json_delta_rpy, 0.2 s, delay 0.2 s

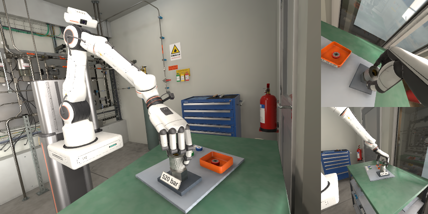R 630 63 107, 0 -1 -100, 94 -33 0, 39, tips 21 24 177, 21 108 178, 9 61 105, -14 57 94, -30 55 84. Base. Camera 915 -379 364, -60 79 -14, 80 59 -10

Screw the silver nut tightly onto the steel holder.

{"arm": {"position": {"x": 0.4, "y": 0.4, "z": -0.1}, "rotation": {"roll": 0.0, "pitch": 0.0, "yaw": 5.9}}}
